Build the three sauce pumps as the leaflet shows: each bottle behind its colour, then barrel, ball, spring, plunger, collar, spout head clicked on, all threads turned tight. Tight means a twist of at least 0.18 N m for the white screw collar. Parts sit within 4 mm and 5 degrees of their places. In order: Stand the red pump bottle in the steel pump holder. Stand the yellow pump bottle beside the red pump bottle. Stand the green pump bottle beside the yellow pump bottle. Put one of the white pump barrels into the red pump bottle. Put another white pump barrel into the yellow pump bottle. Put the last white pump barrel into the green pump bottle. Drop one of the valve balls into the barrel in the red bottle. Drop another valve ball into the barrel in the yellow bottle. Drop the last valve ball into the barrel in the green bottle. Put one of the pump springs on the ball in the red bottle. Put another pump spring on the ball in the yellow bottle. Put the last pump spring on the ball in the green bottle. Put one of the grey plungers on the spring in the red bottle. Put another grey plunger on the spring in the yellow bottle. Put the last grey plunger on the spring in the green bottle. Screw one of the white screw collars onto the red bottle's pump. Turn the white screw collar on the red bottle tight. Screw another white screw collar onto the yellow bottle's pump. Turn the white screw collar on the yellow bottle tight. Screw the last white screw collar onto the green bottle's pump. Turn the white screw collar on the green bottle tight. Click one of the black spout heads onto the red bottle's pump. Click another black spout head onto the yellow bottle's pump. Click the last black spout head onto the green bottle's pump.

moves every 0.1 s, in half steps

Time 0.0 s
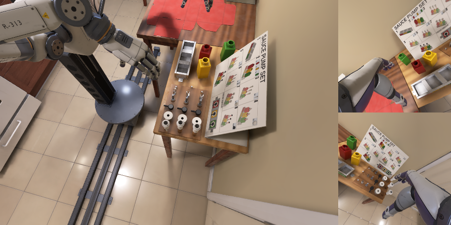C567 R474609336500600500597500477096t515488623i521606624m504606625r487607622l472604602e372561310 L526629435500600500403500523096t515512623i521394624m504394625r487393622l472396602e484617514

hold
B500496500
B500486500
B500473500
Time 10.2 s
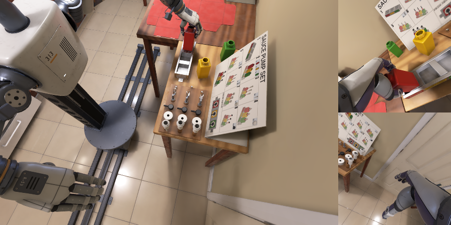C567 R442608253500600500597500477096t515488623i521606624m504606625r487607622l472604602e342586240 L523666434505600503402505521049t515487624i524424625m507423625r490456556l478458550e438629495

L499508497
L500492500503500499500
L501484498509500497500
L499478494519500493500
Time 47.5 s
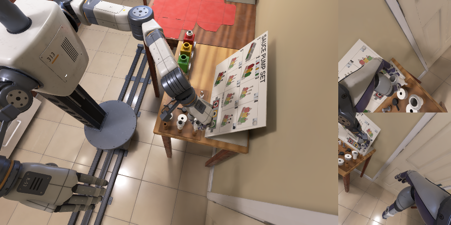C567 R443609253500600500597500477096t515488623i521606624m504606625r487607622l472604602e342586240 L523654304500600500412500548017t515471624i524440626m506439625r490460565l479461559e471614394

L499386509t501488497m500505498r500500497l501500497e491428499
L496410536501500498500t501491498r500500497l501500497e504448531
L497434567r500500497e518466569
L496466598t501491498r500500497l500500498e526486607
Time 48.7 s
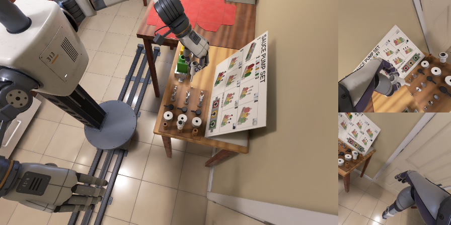C567 R443609253500600500597500477096t515488623i521606624m504606625r487607622l472604602e342586240 L520634359504600499412504548015t515470624i524440625m506439625r490459557l479459552e473608448

L492504619t501489497i498506498m500506497e460508605
L492500619t501487497i498507498m500507497r500498499e455508599
L492502619500502500500t501491498i499505499m500505498e449514598
L493502617
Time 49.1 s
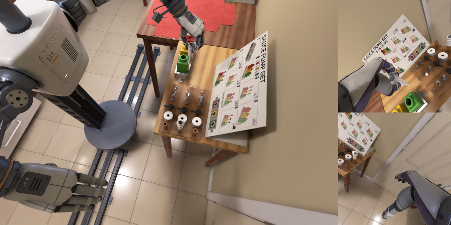C567 R443609253500600500597500477096t515488623i521606624m504606625r487607622l472604602e342586240 L519634383505600499412505548016t515470624i524440625m506439625r490457556l478458551e464610469

L493504617501500498500t501491498
L494502615
L493504607
L494508582500500500500
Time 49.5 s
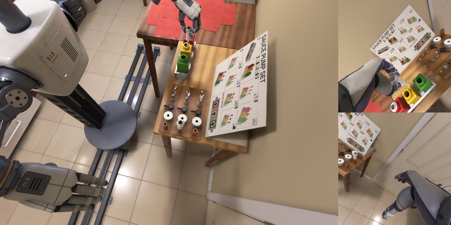C567 R443609253500600500597500477096t515488623i521606624m504606625r487607622l472604602e342586240 L517635406506600499412505548016t515470624i524440626m506439625r490457556l478458551e451613486

L497514548
L500512519
L501506506
hold
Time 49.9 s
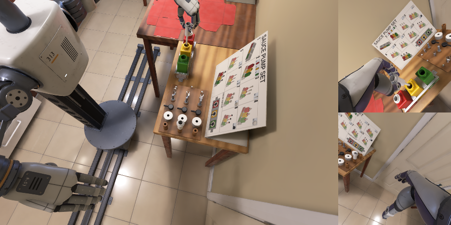C567 R443609253500600500597500477096t515488623i521606624m504606625r487607622l472604602e342586240 L517637413506600499413506548016t515470624i524440626m506439625r490457556l478458551e447615490

hold
hold
hold
hold
L500512500501500498500
